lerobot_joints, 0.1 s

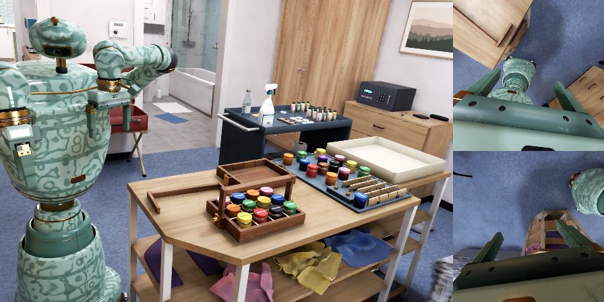R joints 143 65 -115 112 138 -107 7, 471 -329 246, 20 1 -98, -93 31 -19, 110. L joints 133 4 -93 87 159 -110 119, 409 -50 287, 0 0 -100, 0 -100 0, 110. Torso joints 269. Base. Camera 1222 -681 617, -50 79 -35, 82 56 10
{"right_j1.pos": 143.1, "right_j2.pos": 64.9, "right_j3.pos": -114.6, "right_j4.pos": 112.3, "right_j5.pos": 137.8, "right_j6.pos": -107.4, "right_j7.pos": 6.7, "right_grip.pos": 100, "left_j1.pos": 133.4, "left_j2.pos": 3.5, "left_j3.pos": -93.4, "left_j4.pos": 87.3, "left_j5.pos": 158.6, "left_j6.pos": -110.4, "left_j7.pos": 118.7, "left_grip.pos": 100, "t1.pos": 268.9, "forward.pos": 0.0, "left.pos": 0.0, "turn_left.pos": 0.0}

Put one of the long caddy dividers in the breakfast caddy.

{"right_j1.pos": 143.0, "right_j2.pos": 64.7, "right_j3.pos": -114.6, "right_j4.pos": 112.2, "right_j5.pos": 137.9, "right_j6.pos": -107.4, "right_j7.pos": 6.8, "right_grip.pos": 100, "left_j1.pos": 133.4, "left_j2.pos": 3.6, "left_j3.pos": -93.3, "left_j4.pos": 87.3, "left_j5.pos": 158.6, "left_j6.pos": -110.3, "left_j7.pos": 118.7, "left_grip.pos": 100, "t1.pos": 268.9, "forward.pos": -13.3, "left.pos": 47.5, "turn_left.pos": -4.3}
